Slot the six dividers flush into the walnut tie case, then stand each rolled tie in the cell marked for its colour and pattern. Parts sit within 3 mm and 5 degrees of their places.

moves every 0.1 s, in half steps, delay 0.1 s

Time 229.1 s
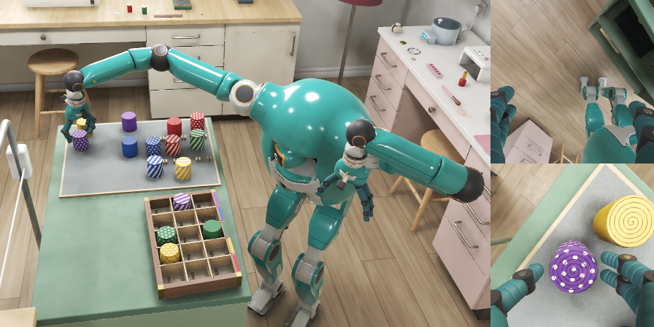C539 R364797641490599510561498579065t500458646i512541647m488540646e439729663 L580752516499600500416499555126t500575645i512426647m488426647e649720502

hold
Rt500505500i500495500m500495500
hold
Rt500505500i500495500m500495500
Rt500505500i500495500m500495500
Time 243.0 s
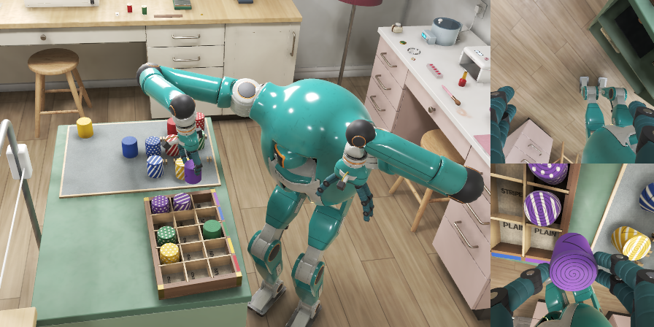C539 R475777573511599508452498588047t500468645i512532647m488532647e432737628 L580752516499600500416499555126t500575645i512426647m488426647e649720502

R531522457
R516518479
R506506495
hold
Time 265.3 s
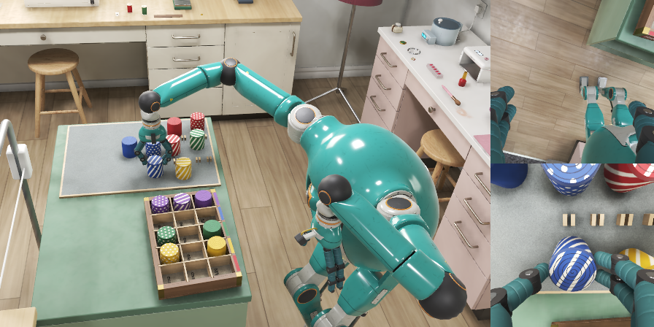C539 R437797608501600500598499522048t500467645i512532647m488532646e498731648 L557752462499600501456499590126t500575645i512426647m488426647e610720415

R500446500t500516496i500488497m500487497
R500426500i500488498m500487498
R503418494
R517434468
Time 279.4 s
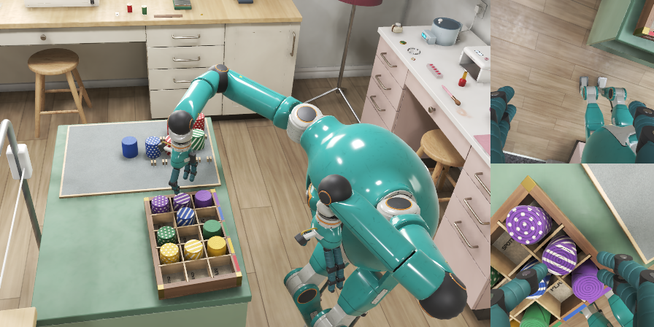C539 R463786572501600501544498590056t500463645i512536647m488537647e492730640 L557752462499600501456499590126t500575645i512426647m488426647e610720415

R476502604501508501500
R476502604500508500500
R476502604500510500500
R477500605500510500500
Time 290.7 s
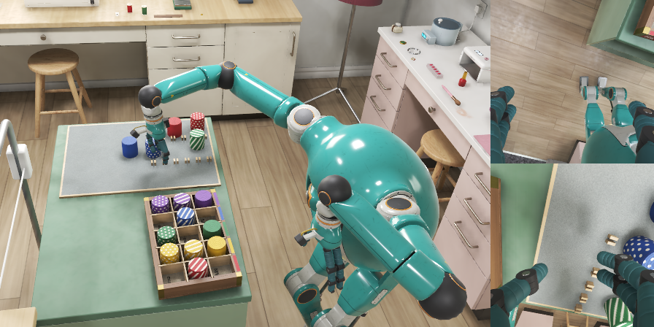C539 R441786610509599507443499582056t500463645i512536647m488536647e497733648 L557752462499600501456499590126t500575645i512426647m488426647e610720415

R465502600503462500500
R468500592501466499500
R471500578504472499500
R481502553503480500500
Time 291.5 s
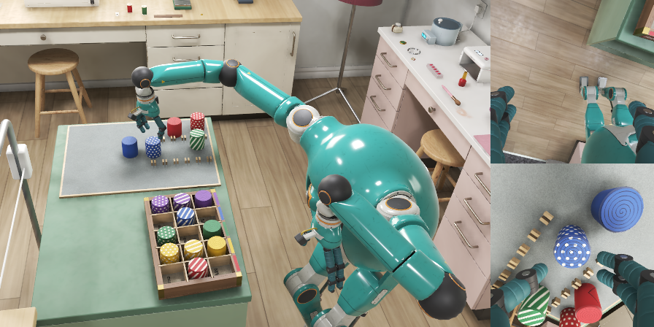C539 R432787636507599512420498560056t500463645i512536647m488536647e499733650 L557752462499600501456499590126t500575645i512426647m488426647e610720415

R497542500t500495500i500505500m500505500
R499550499
R499544499
R500528500
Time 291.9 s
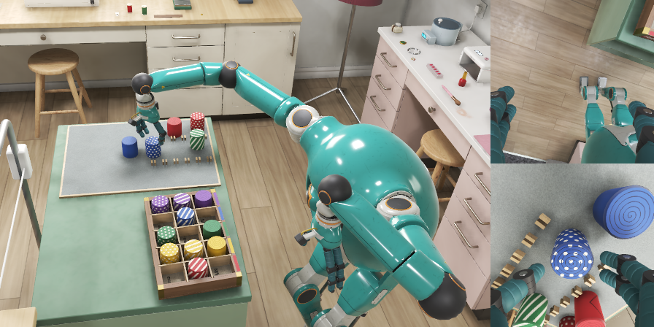C539 R432795635507599512420498560065t500459645i512540647m488541647e499736650 L557752462499600501456499590126t500575645i512426647m488426647e610720415

hold
hold
hold
Rt500505500i500495500m500495500
hold
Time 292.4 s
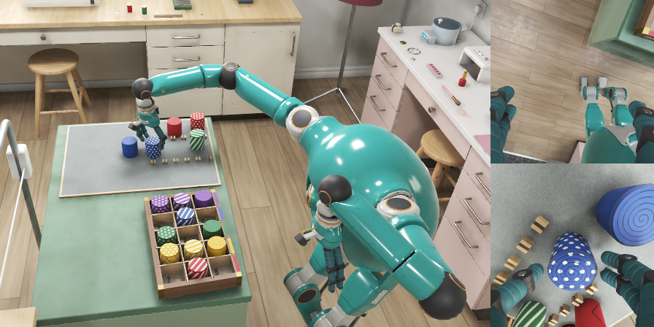C539 R432797636507599512420498560064t500459645i512540647m488540647e499736651 L557752462499600501456499590126t500575645i512426647m488426647e610720415

Rt500505500i500495500m500495500
Rt500505500i500495500m500495500
Rt500505500i500495500m500495500
Rt500505500i500495500m500495500
Rt500505500i500495500m500495500
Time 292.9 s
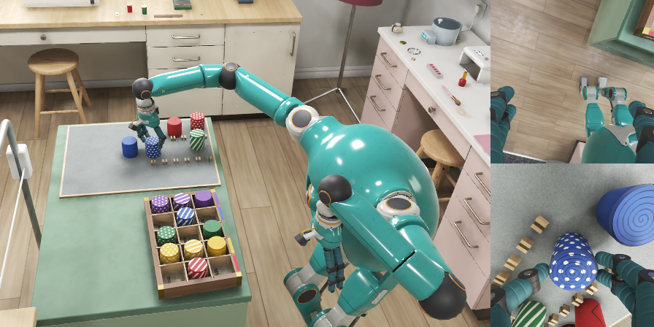C539 R432797636507599512420498560049t500466646i512533647m488533647e499736651 L557752462499600501456499590126t500575645i512426647m488426647e610720415

Rt500503500i500498500m500498500
Rt500508498i500493498m500493498
Rt500514496i500489497m500489497
R499486499t500516496i500488497m500488497
R499458499t500516496i500488498m500488498
R500432500
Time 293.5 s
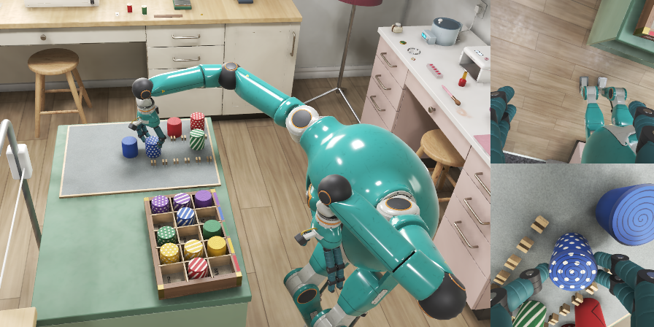C539 R431795635507599512420498560047t500467645i512532646m488532646e499735650 L557752462499600501456499590126t500575645i512426647m488426647e610720415

R501416499
R507422478501498499500
R512444442501494499500
R519470412500490500500
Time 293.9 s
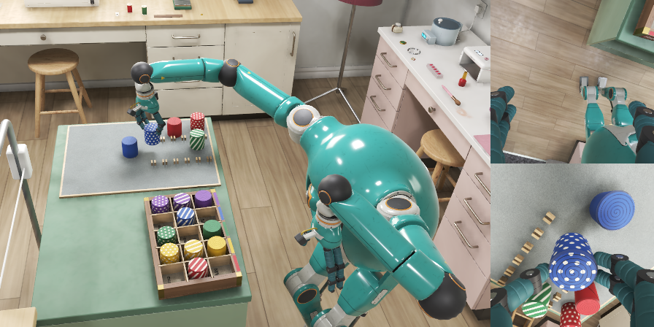C539 R432779632507599512420498559047t500467645i512532646m488532647e498732648 L557752462499600501456499590126t500575645i512426647m488426647e610720415

R523488398500488500500e482496478
R523498395500488500500e481496474
R524500393500488500500e476504468
R524502393499488499500
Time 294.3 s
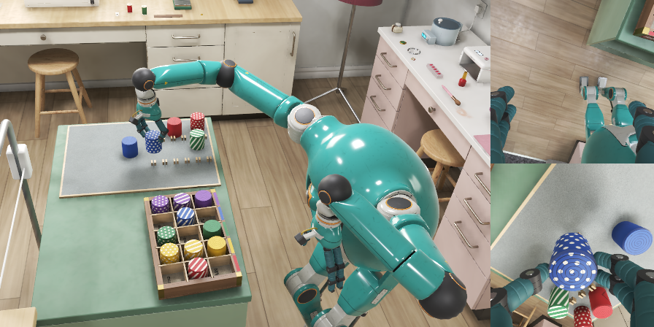C539 R437777610505599513415498552047t500467645i512532646m488532647e494732643 L557752462499600501456499590126t500575645i512426647m488426647e610720415

R524498393499488499500
R523498395500488500500
R523500395500488500500e471500445
R524500393499488499500e473490441
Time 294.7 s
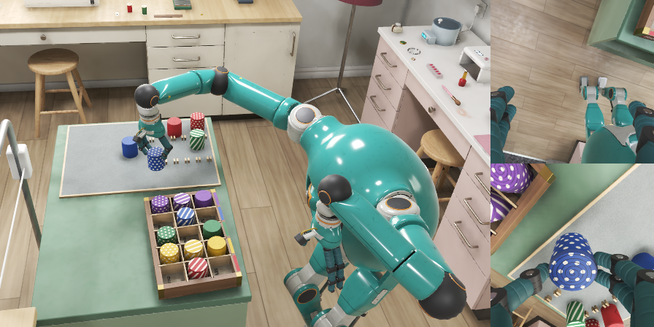C539 R442777587504599514410498544047t500467645i512532647m488532647e487734632 L557752462499600501456499590126t500575645i512426647m488426647e610720415

R524500393499488499500e476482435
R525502395500488500500e477486431
R524498393499488501500e479484427
R524502396499488499500e482486424
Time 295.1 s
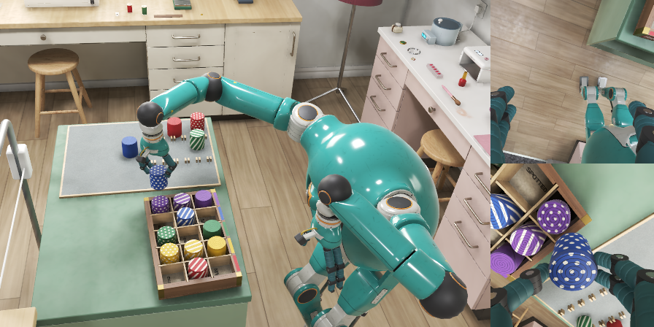C539 R447777564503599514407498536047t500467645i512532647m488532647e482730617 L557752462499600500456499590126t500575645i512426647m488426647e610720415

R523498398499488499500e488490422
R519504412499490501500
R517518433499494501500
R509520459500496500500
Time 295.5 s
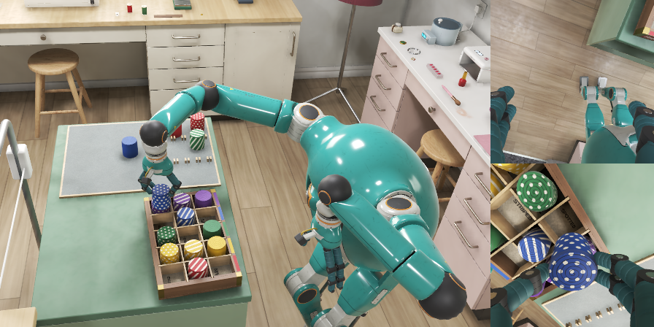C539 R451778544502599514404498528047t500467645i512532647m488532647e480730602 L557752462499600501456499590126t500575645i512426647m488426647e610720415

R504510483
R500502497
hold
hold
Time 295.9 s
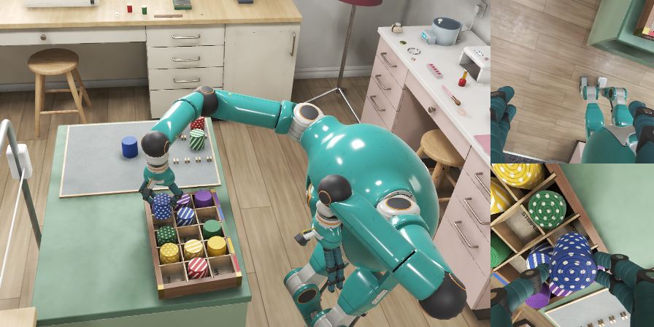C539 R452780540502599514404498527047t500467645i512532647m488532647e479731600 L557752462499600501456499590126t500575645i512426647m488426647e610720415

R501522501
R501546501
R500556503
R499552501
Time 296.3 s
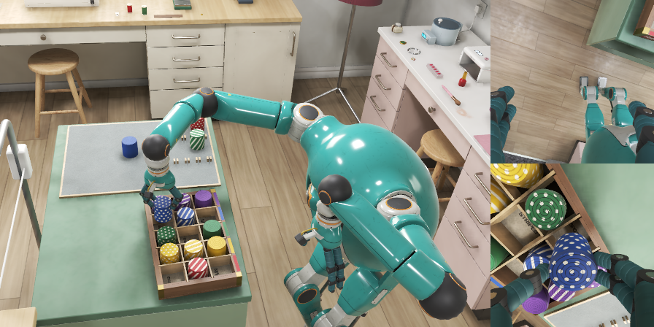C539 R452786540502599514404498527047t500467645i512532647m488532647e479734601 L557752462499600501456499590126t500575645i512426647m488426647e610720415

R500546500
R501540499
R500532500
R500526500
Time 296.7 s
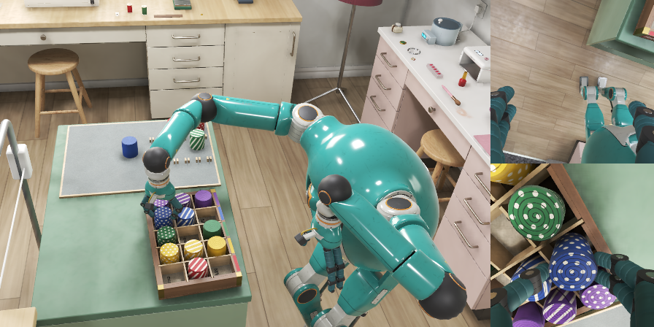C539 R452795540502599514404498527047t500467645i512532647m488532647e478738601 L557752462499600501456499590126t500575645i512426647m488426647e610720415

hold
R500504500
hold
hold
Rt500512497i500491498m500491498
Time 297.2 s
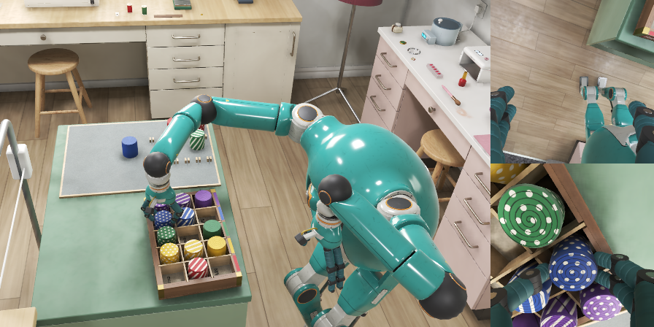C539 R452798540502599514404498527049t500466645i512533647m488533647e478739601 L557752462499600501456499590126t500575645i512426647m488426647e610720415

Rt500504500i500497500m500497500
Rt500499500i500501500m500501500
Rt500498500i500502500m500502500
Rt500497500i500503500m500503500
Rt500497500i500503500m500503500
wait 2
R500494500
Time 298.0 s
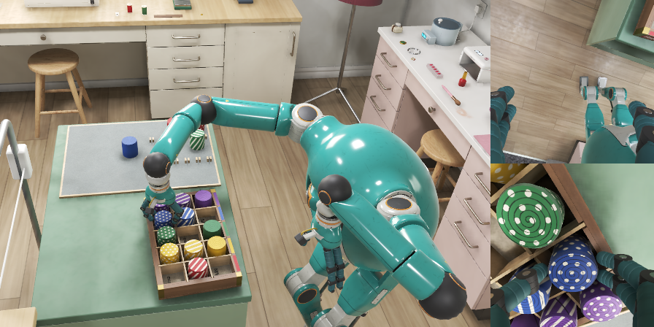C539 R452798541502599514404498527056t500463645i512536647m488536647e478739601 L557752462499600501456499590126t500575645i512426647m488426647e610720415

R500466500
R497440506500502500500
R484438533496512501500
R472456564493524504500
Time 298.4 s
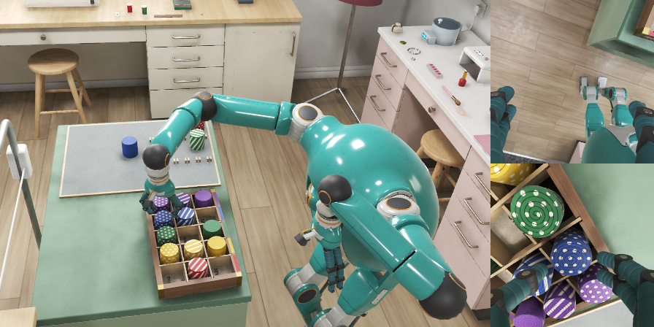C539 R451788543502599513405498530056t500463645i512536647m488536647e479735604 L557752462499600501456499590126t500575645i512426647m488426647e610720415

R463478583490530504500
R461494590490534504500
R459502592491536505500e521492579
R459500592491536505500e525490575
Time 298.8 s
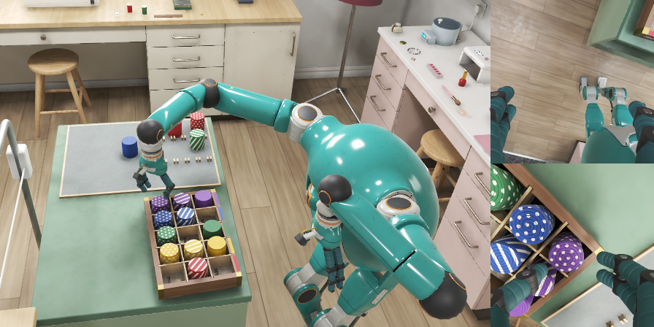C539 R443786562501600505415498553056t500463645i512536647m488536647e483733621 L557752462499600501456499590126t500575645i512426647m488426647e610720415

R459500595491534505500e527494570
R459502595491534508500e526498563
R459502592491536508500e529492558
R461502590491536508500e530492554
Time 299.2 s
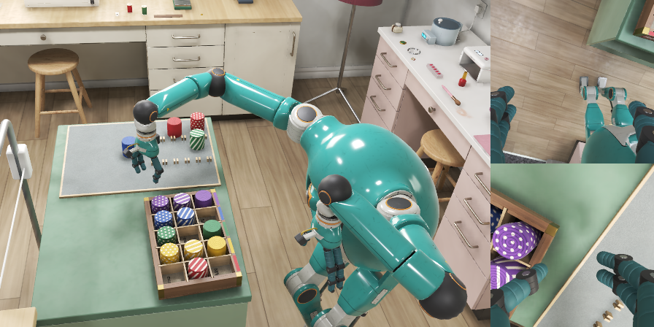C539 R434786582496600499432498573056t500463645i512536647m488536647e489732635 L557752462499600501456499590126t500575645i512426647m488426647e610720415

R459502592493534510500
R459504592495534510500
R459500592495536510500
R459502592495536510500
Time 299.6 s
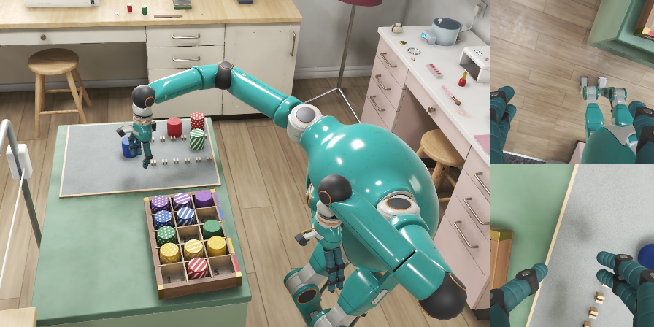C539 R425786602489599496454498589056t500463645i512536647m488536647e495731644 L557752462499600501456499590126t500575645i512426647m488426647e610720415

R459502592495536510500
R461502590497534511500
R462502589498534513500
R463500586498534513500
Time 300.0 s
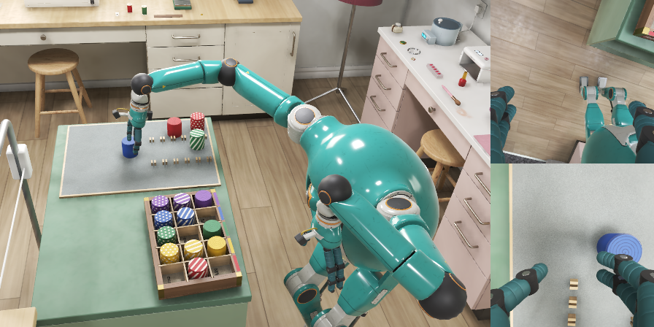C539 R417787621480598497478498598056t500463645i512536647m488536647e498731649 L557752462499600501456499590126t500575645i512426647m488426647e610720415

R466500575498530510500
R475500558500522508500
R486502532501512504500
hold
